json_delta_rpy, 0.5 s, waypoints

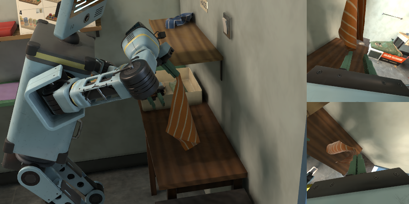R 480 -140 373, 61 -10 -79, 66 -49 57, 2. L 424 33 164, 18 -95 -24, -98 -18 -1, 33. Base. Camera 252 -1578 994, 8 89 -45, 99 -13 -8

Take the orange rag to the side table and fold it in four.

{"right": {"position": {"x": 4.0, "y": -2.5, "z": -0.1}, "rotation": {"roll": 1.0, "pitch": 0.8, "yaw": -12.3}, "grip": 0.01}, "left": {"position": {"x": 3.2, "y": -6.3, "z": -2.2}, "grip": 0.27}, "base": {"forward": 0.0, "left": -0.1, "turn_left": 0.0}}
